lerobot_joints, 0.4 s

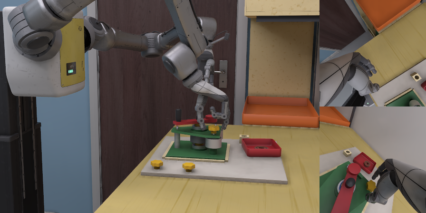R joints 118 37 -127 109 -126 36 -72, 596 -63 113, 2 0 -100, 97 22 2, 29, tips 13 19 134, 16 82 135, 7 47 80, -11 43 72. L joints 44 71 -30 123 93 -99 148, 548 290 188, 0 -71 -71, 0 -71 71, 30, tips 15 -27 135, 26 -74 136, 7 -74 135, -11 -43 71. Torso joints 743. Base. Camera 675 -1395 411, -18 97 -18, 98 18 0
{"right_j1.pos": 118.0, "right_j2.pos": 36.7, "right_j3.pos": -127.1, "right_j4.pos": 108.6, "right_j5.pos": -125.5, "right_j6.pos": 36.1, "right_j7.pos": -72.3, "right_grip.pos": 28, "right_thumb_x.pos": 13.4, "right_thumb_y.pos": 19.2, "right_thumb_z.pos": 134.3, "right_index_x.pos": 16.1, "right_index_y.pos": 82.3, "right_index_z.pos": 135.3, "right_middle_x.pos": 7.0, "right_middle_y.pos": 47.3, "right_middle_z.pos": 79.8, "right_ring_x.pos": -10.7, "right_ring_y.pos": 43.1, "right_ring_z.pos": 71.6, "left_j1.pos": 43.6, "left_j2.pos": 71.0, "left_j3.pos": -29.8, "left_j4.pos": 123.4, "left_j5.pos": 92.7, "left_j6.pos": -98.6, "left_j7.pos": 147.6, "left_grip.pos": 29, "left_thumb_x.pos": 14.7, "left_thumb_y.pos": -27.4, "left_thumb_z.pos": 134.5, "left_index_x.pos": 25.8, "left_index_y.pos": -73.9, "left_index_z.pos": 135.6, "left_middle_x.pos": 7.0, "left_middle_y.pos": -73.9, "left_middle_z.pos": 135.1, "left_ring_x.pos": -10.8, "left_ring_y.pos": -43.3, "left_ring_z.pos": 70.9, "t1.pos": 743.1, "forward.pos": 0.0, "left.pos": 0.0, "turn_left.pos": 0.0}

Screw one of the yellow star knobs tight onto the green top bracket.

{"right_j1.pos": 117.8, "right_j2.pos": 36.8, "right_j3.pos": -127.1, "right_j4.pos": 108.4, "right_j5.pos": -126.4, "right_j6.pos": 35.9, "right_j7.pos": -72.5, "right_grip.pos": 21, "right_thumb_x.pos": 14.4, "right_thumb_y.pos": 24.2, "right_thumb_z.pos": 134.3, "right_index_x.pos": 16.1, "right_index_y.pos": 77.3, "right_index_z.pos": 135.3, "right_middle_x.pos": 7.0, "right_middle_y.pos": 47.5, "right_middle_z.pos": 79.2, "right_ring_x.pos": -10.7, "right_ring_y.pos": 43.1, "right_ring_z.pos": 71.6, "left_j1.pos": 43.7, "left_j2.pos": 71.0, "left_j3.pos": -29.8, "left_j4.pos": 123.4, "left_j5.pos": 92.7, "left_j6.pos": -98.6, "left_j7.pos": 147.6, "left_grip.pos": 29, "left_thumb_x.pos": 14.7, "left_thumb_y.pos": -27.7, "left_thumb_z.pos": 134.6, "left_index_x.pos": 25.7, "left_index_y.pos": -73.9, "left_index_z.pos": 135.6, "left_middle_x.pos": 7.0, "left_middle_y.pos": -73.8, "left_middle_z.pos": 135.5, "left_ring_x.pos": -10.8, "left_ring_y.pos": -43.9, "left_ring_z.pos": 70.3, "t1.pos": 743.1, "forward.pos": 0.2, "left.pos": 0.0, "turn_left.pos": 0.0}
